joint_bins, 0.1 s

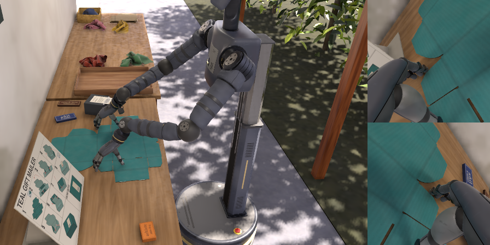R joints 42 20 -61 67 16 -62 46, 625 -162 17, -7 -18 -98, 100 0 -7, 96, tips 15 -12 123, 21 107 124, 4 108 125, -13 107 122, -28 104 102. L joints 43 23 -63 69 17 -62 49, 619 177 18, -8 17 -98, -100 -3 8, 96, tips 15 12 123, 21 -106 124, 4 -108 125, -13 -107 122, -28 -104 102. Torso joints 809. Base. Camera 565 1479 1062, -18 -83 -53, -98 19 5

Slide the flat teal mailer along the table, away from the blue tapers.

124 132 128 138 126 124 131 255 128 128 128 128 128 128 128 128 128 128 128 128 128 128 128 124 132 128 138 126 124 132 255 128 128 128 128 128 128 128 128 128 128 128 128 128 128 128 128 128 128 128
